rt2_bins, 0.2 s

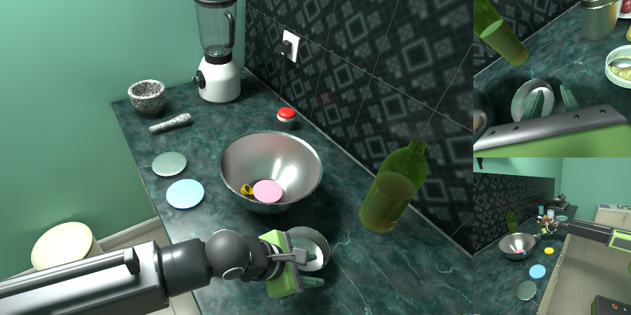R 230 933 43, 14 71 -69, 92 -35 -18, 40. Camera 399 655 646, -63 35 -69, 48 88 0

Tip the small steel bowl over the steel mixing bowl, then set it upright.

0 126 117 148 152 124 128 162
